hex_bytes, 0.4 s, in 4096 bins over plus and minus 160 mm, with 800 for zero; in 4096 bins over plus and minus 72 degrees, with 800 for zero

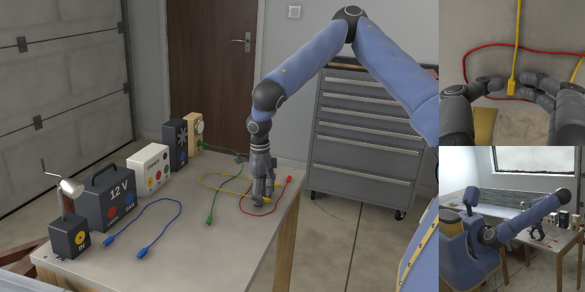R 151 662 1030, 10 99 -3, 35 -1 94, 24, tips 0 -24 159, 15 23 160, -15 23 160. Base. Camera 667, 1 42 91, 100 -2 0

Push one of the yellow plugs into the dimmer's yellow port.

8067FF822800800800E8A80083B8028007C68038007BA800800800800
